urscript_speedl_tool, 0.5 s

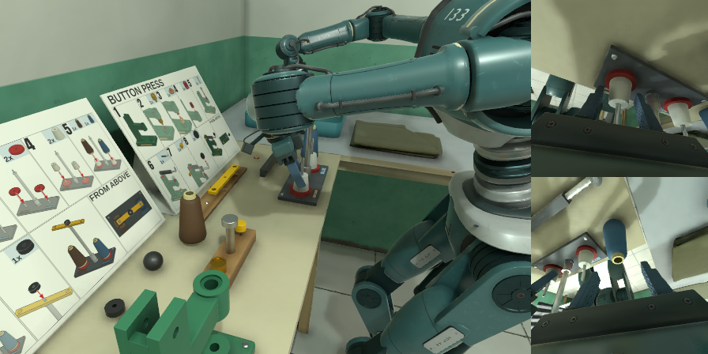R 151 300 1028, 39 89 -24, 52 0 85, 70. L 99 392 779, 45 89 -1, 3 -1 100, 52. Base. Camera 445, 1 45 89, 100 -3 0

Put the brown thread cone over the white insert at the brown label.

speedl(in_tool([0.000, 0.000, 0.000, 0.00, 0.00, 0.00]), a=5) # right
rq_move(92) # right
speedl(in_tool([0.011, -0.040, -0.076, -0.05, 0.00, -0.09]), a=5) # left
rq_move(134) # left
set_base([0.000, 0.000, 0.000])
